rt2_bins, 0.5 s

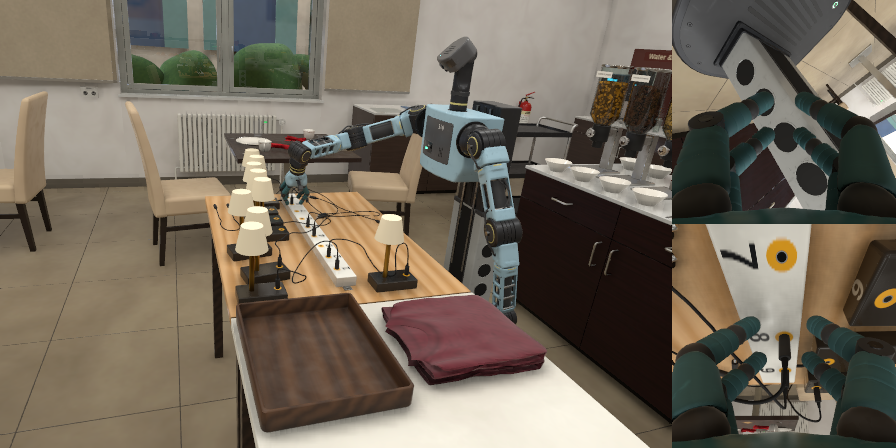R 577 -253 862, 0 -35 -94, 100 2 0, 38, tips 18 -28 131, 19 27 131, -19 25 130, -19 -25 130. L -26 224 508, -10 -77 -63, 66 -53 53, 17, tips 19 17 131, 19 -17 131, -19 -16 131, -19 17 131. Base. Camera 966 1540 1465, -29 -89 -36, -96 28 7

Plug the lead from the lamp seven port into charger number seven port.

0 124 145 161 168 129 113 173 128 130 128 128 126 128 128 126 128 128 130 128 128 128 128 128 128 128 215 128 128 128 128 128 128 128 128 128 128 128 128 128 128 128
